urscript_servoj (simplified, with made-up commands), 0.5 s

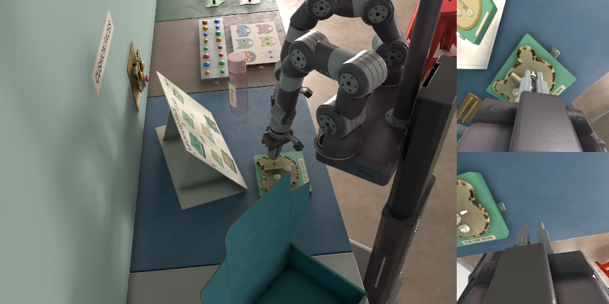R joints -27 25 48 93 0 15 -9, 357 -37 101, 0 0 -100, 58 -81 0, 20. L joints -14 -16 95 89 85 1 -93, 305 124 87, 19 -7 -98, -39 -92 -1, 12. Torso joints 879. Base. Camera -261 1121 1229, 44 -57 -70, -83 -56 -6
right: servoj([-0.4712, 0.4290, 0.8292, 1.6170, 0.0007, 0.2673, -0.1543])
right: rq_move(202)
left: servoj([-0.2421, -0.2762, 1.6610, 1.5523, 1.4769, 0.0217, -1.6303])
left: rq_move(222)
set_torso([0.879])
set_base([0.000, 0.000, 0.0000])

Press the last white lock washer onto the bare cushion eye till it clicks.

left: servoj([-0.2501, -0.2579, 1.6842, 1.5111, 1.4802, 0.0219, -1.6252])
left: rq_move(255)
set_base([0.000, 0.000, -0.0003])
